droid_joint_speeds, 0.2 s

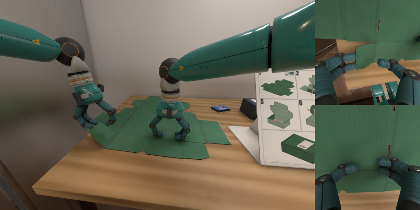R joints 86 13 -81 48 -96 76 -36, 537 19 2, 1 -1 -100, -1 -100 0, 41, tips 0 -29 130, 12 29 131, -12 29 130. L joints 72 64 -72 89 -86 70 -53, 496 251 55, 0 -19 -98, -3 -98 19, 43, tips 0 30 129, 12 -30 130, -12 -30 130. Torso joints 481. Base. Head 8 23. Camera 197 13 272, 91 13 -39, 14 -99 0

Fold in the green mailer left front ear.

[0.01, -0.01, 0.00, 0.00, 0.00, 0.00, 0.01, 0.63, 0.000, -0.005, 0.001, 0.000, 0.000, 0.000, 0.000, 0.000, 0.000, -0.21, 0.16, 0.09, -0.15, 0.17, -0.12, -0.41, 0.71, 0.000, 0.000, 0.000, 0.000, 0.000, 0.000, 0.000, 0.007, -0.003, 0.000, 0.000, 0.000, 0.00, 0.00, 0.00]
